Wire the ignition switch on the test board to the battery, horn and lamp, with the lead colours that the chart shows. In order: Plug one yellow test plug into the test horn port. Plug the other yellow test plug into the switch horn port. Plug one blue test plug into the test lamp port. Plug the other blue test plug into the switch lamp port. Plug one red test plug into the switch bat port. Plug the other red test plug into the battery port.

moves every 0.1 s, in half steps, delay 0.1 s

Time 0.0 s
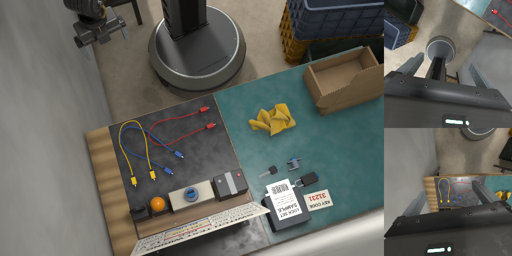C570 R427738395500600500587500549110e389658445 L521735454500600500413500451110e556643509

hold
B501500503
B505500512
B509500525
R507500497 L505502498 B513500537
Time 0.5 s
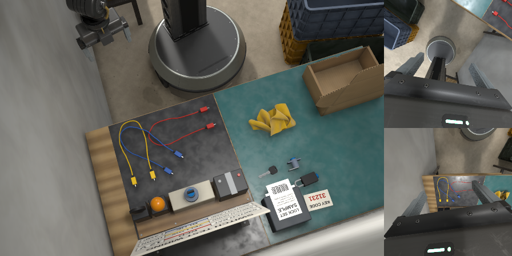C570 R432738392500600500585500552110e393658440 L525735454500600500415500448110e559643510

B517501548
B521501557
R504500500 L504500500 B524501564
B526502570
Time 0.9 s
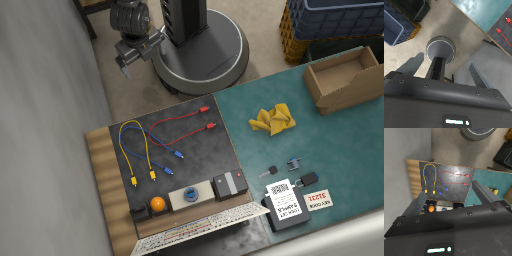C570 R464738378500600500575500566110e416658420 L545735455500600500425500434110e568643516

R503500501 B528502575
L503500503 B528502576
R504498500 B528502575
B528502575
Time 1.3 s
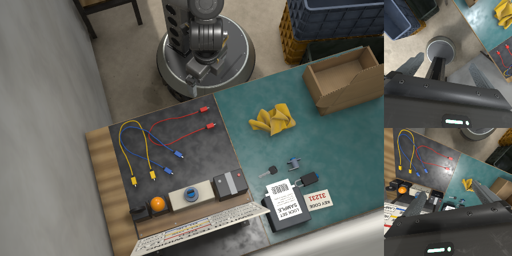C570 R510738368500600500558500581110e454658397 L571735461500600500442500419110e579643526

B526502569
B523502563
B521501556
B518501546
